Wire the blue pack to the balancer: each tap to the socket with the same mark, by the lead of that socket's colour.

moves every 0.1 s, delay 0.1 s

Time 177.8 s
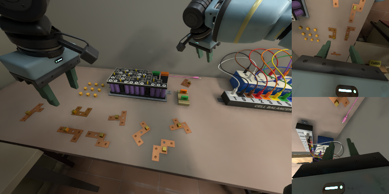C544 R571554366553581526456500590040e589515292 L445551301475597506475500403060e391507262

R501535515
R501527511
R500518507
R500510503
R500504501
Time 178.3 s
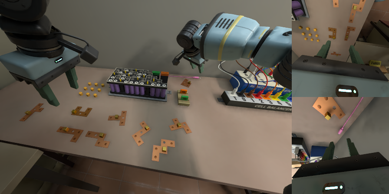C544 R571572373553581526456500590040e585524295 L445551301475597506475500403060e391507262

hold
hold
hold
R504505502502501497487
R508510504503501494500
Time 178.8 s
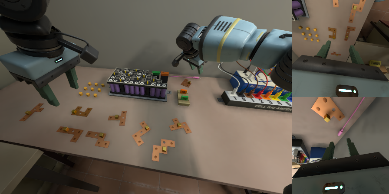C544 R571573374553581526456500590039e585525296 L445551301475597506475500403060e391507262

R509514505504501492500
R509514505504501491500
R507515505503501493500
R504515505
R502513503
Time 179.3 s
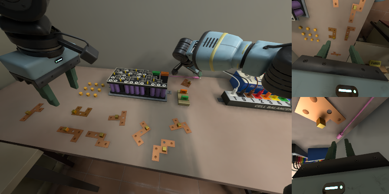C544 R576581376564571530458500591027e584529297 L445551301475597506475500403060e391507262

R500511501
R500509500
R500507500
R500505500
hold
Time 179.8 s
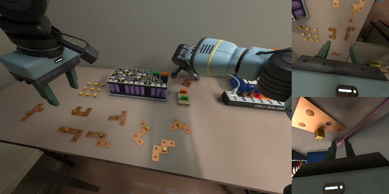C544 R576585377564571530458500591027e583532298 L445551301475597506475500403060e391507262

hold
R500502500500500500473
hold
hold
hold
hold
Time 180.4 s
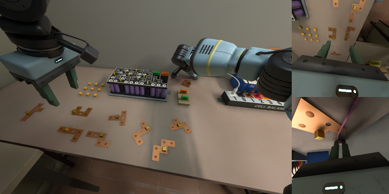C544 R576585377564570530458499591011e583532298 L445551301475597506475500403060e391507262

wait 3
R499491497
R497479494e502485498
R494467492e503479495
R492460491500499499500e504477493
R489457491502496498500e506476492
